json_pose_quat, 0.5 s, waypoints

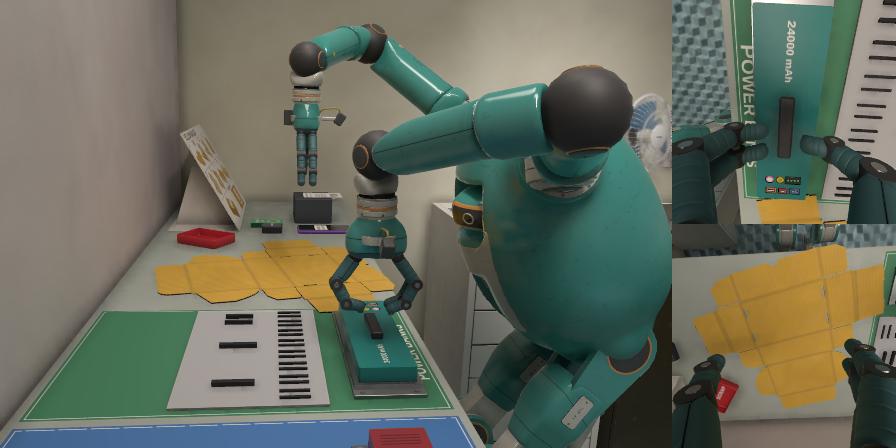R 465 -130 211, 0 0 -100, 0 100 0, 126, tips 0 -75 146, 12 74 147, -12 74 147. L 382 301 63, -2 1 -100, 100 0 -2, 30, tips 0 24 129, 12 -23 131, -12 -23 131. Base. Camera 538 1150 386, -11 -97 -22, -99 10 3
{"right": {"position": [0.465, -0.130, 0.211], "rotation": [0.001, 0.000, 1.000, 0.000], "gripper": 0.126, "thumb": [0.000, -0.075, 0.146], "index": [0.012, 0.074, 0.147], "middle": [-0.012, 0.074, 0.147]}, "left": {"position": [0.382, 0.301, 0.063], "rotation": [0.011, -0.708, -0.706, 0.005], "gripper": 0.030, "thumb": [0.000, 0.024, 0.129], "index": [0.012, -0.023, 0.131], "middle": [-0.012, -0.023, 0.131]}, "base": [0.000, 0.000, 0.000]}

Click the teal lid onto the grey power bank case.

{"right": {"position": [0.465, -0.130, 0.210]}, "left": {"position": [0.396, 0.301, 0.105], "rotation": [0.012, -0.708, -0.706, 0.005]}}
